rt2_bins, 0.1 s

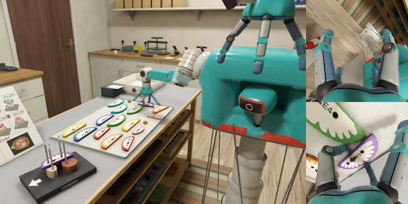R -343 -671 20, -1 0 -100, -100 -4 1, 58, tips 0 -36 123, 96 0 108, 0 35 123, -94 0 110. L 417 -19 477, 0 0 -100, 0 -100 0, 126, tips 0 73 123, 73 0 123, 0 -73 123, -73 0 123. Base. Camera 895 -16 550, -84 -41 -35, -44 90 1

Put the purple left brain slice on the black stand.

0 128 128 128 128 128 128 138 128 128 128 128 128 128 128 128 128 128 128 128 128 128 128 128 128 128 0 128 128 128 128 128 128 128 128 128 128 128 128 128 128 128
